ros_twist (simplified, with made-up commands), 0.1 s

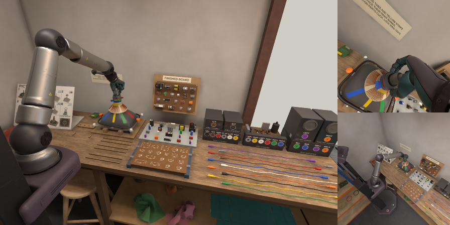R 694 6 248, 0 0 -100, 100 2 0, 45, tips 0 10 122, 24 68 124, 7 72 122, -10 43 56, -22 42 50. Base. Camera -336 -544 708, 87 16 -46, 20 -98 3

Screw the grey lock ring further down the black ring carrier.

twist: {linear: {x: 0.000, y: 0.000, z: 0.000}, angular: {x: 0.00, y: 0.00, z: 0.00}}
gripper: {position: 0.057}
thumb: {thumb_x: 0.067, thumb_y: 0.004, thumb_z: 0.010}
index: {index_x: 0.000, index_y: 0.043, index_z: 0.006}
middle: {middle_x: 0.000, middle_y: 0.022, middle_z: 0.010}
ring: {ring_x: 0.000, ring_y: -0.011, ring_z: 0.030}
little: {little_x: -0.002, little_y: -0.005, little_z: 0.016}
cmd_vel: {linear: {x: 0.000, y: 0.000}, angular: {z: 0.00}}
